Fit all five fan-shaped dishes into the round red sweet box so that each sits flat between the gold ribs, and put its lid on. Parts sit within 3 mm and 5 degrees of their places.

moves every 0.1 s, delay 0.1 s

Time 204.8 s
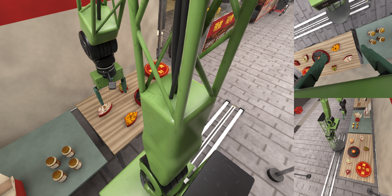C549 R462622353500600500422500438104e508469295

hold
B500502496
B500507487
B500513475
B500520462
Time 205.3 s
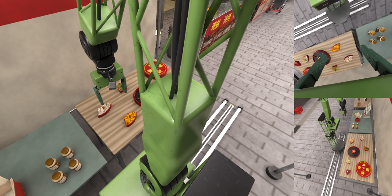C549 R462622353500600500422500438104e508469295

B499527450
B497532440
B496536433
B494539427
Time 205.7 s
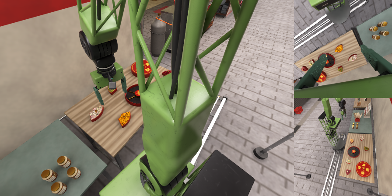C549 R462622353500600499422500438104e507469295

B491541423
B489541422
B487539424
B485536428
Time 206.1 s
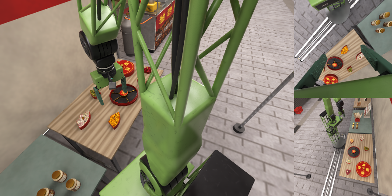C549 R462622353500600499422500438104e508469296

B485532434
B485527442
B486522451
B489516462
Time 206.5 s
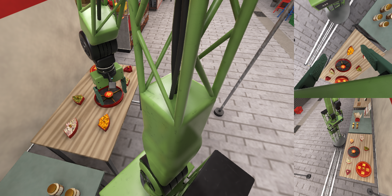C549 R462622353500600499422500438104e507469295

B493510474
B497505488
hold
hold
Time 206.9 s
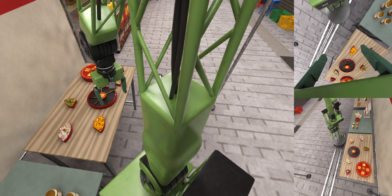C549 R462622353500600500422500438104e508469295

hold
hold
hold
R496501501501499501460
R489503502501498501460
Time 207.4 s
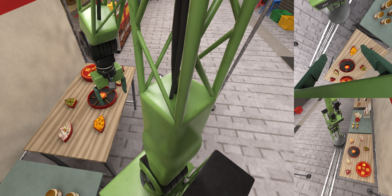C549 R462622353500600500422500438104e508469295

R476508505502496502460
R463514507503494503500
R456521507503493504500
R454526507503493504460
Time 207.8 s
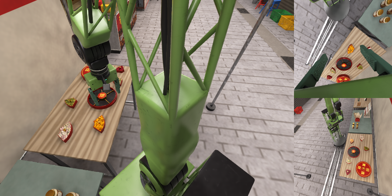C549 R450626355497600503426500433088e497470304

R455531507502494503460
R456533507501495502471
R457535506501495502500
R459536506501496502500
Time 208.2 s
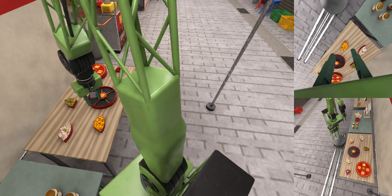C549 R434638357494600505432499427039e481474315

R461539505502496503500
R462541505503496504500
R461539507506497507500
R458537510508497511500
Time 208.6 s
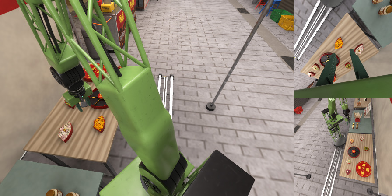C549 R417654359490599507436499423038e458484329

R460538509508497510500
R463541506506498507500
R465543505504498505500
R466543505503498504500
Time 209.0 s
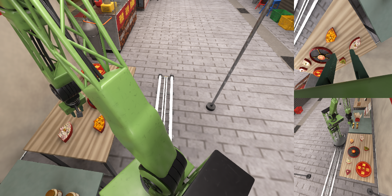C549 R398673363477596517440499420038e429501341

R467543505502498503500
R467543504502498502500
R468543505502498503500
R468544505502498503500
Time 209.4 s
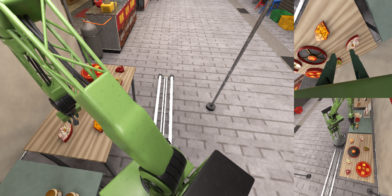C549 R384692365473594519442500419038e409519348

R468545506502498503500
R468544505502499503500
R469544505503499504500
R470544505503499504500
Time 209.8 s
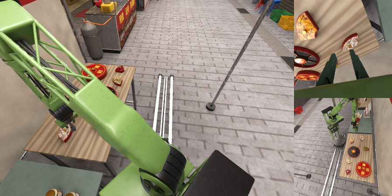C549 R372709367469593521444500417038e395534351

R470545504503499504500
R472543504503499504500
R476536504502499504500
R482528504502499503500
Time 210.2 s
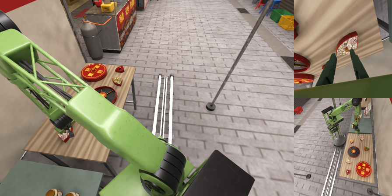C549 R359728369464590524445500416038e381555354

R490517502
R495508500501500501500
R498502500
R500500500500500501500
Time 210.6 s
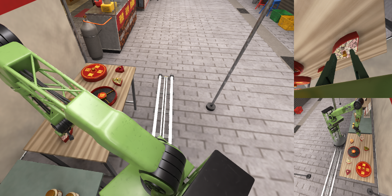C549 R353736370461588526446500416038e375565355

R500500500
hold
hold
hold
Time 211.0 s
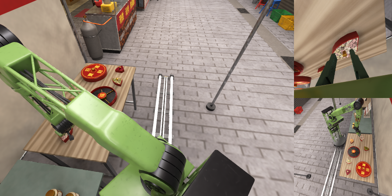C549 R353736370460588526446500416038e375565355

R496502503
R490505507
R483511512
R479515515
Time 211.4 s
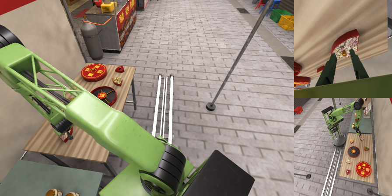C549 R350738372460588526446500416038e375566356

R479517514
R484515510
R491510506500500500500
R496505503
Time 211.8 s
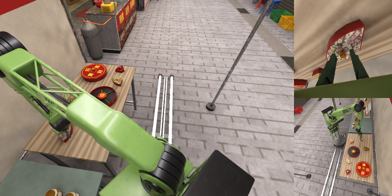C549 R343745377461588526446500416038e373572358

hold
hold
R500500500500500500462
hold
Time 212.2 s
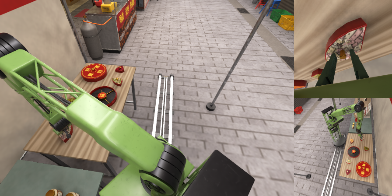C549 R342745377461588525446500416034e372574358

hold
hold
hold
hold
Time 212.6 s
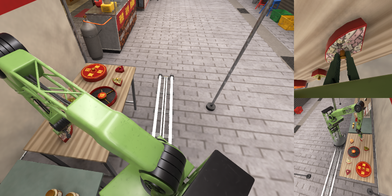C549 R342745377461588525446500416017e372574358

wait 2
R502495503
R506489507
R514482517500501500500
R521477526
R527474533500502500500
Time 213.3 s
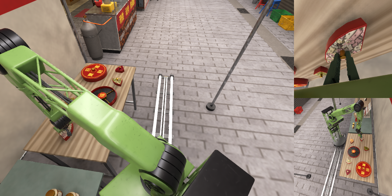C549 R346740383461588526445500417017e379567364

R529475536500502500500
R530481537500502500500
R530487538500502500500
R530493538500502500500
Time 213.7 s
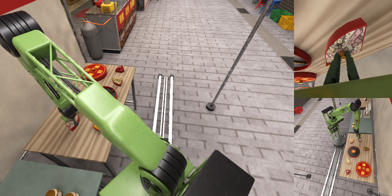C549 R359731398462588527443500418017e392559377

R529498538500502500500
R529500537500502500500
R530500537
R530499537500502500500
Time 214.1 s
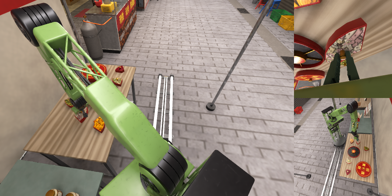C549 R371730414462588527441500420017e405558391

R530500538
R529500537501502500500
R530499537501502500500
R530499537500502500500
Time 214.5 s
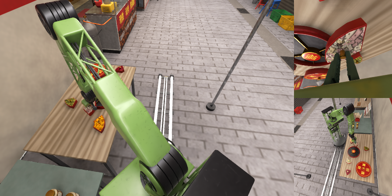C549 R384730430463588529439500421017e417559403

R530499538500502500500
R529500537500502500500
R529500537500502500500
R530501537500502500500
